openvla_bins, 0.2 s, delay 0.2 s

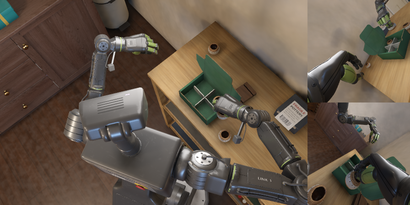R 271 29 1383, -3 8 100, -84 -55 2, 0, tips 15 40 124, 23 52 125, 6 53 125, -10 42 56, -22 42 51. L -7 -222 1458, 62 10 78, -78 14 61, 16, tips 15 -31 124, 24 -62 125, 6 -62 125, -10 -40 66, -21 -39 60. Base. Camera 1450, -14 -37 -92

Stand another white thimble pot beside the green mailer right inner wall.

111 119 139 129 131 131 0 128 128 128 128 128 128 128 128 128 128 128 128 128 128 128 128 128 128 128 128 128 44 128 128 128 128 128 128 128 128 128 128 128 128 128 128 128 128 128 128
